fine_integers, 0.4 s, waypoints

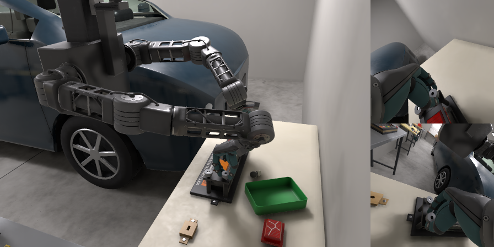R 597 -170 969, 1 0 -100, -93 38 -1, 19, tips 15 27 124, 24 60 125, 6 61 125, -10 43 56. L 600 132 974, 0 0 -100, -8 -100 0, 18, tips 14 -29 124, 24 -61 126, 7 -63 124, -10 -43 56. Base. Camera 770 -866 1517, -36 82 -45, 93 37 -6
59705,-16991,96854,-17483,26001,-87,1865,1511,2684,12439,2369,6042,12549,576,6056,12496,-993,4304,5585,59986,13200,97354,31379,-1179,-16,1848,1434,-2885,12436,2407,-6146,12561,653,-6321,12446,-995,-4338,5571,0,0,0

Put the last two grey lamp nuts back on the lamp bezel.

59639,-17121,96643,-17484,26000,-74,399,1688,4085,12107,2212,5214,12266,570,5537,12274,-992,4312,5588,59923,13075,97060,31393,-1163,-39,387,1583,-4436,12020,2216,-5199,12267,638,-5765,12220,-993,-4298,5570,-4,3,-1
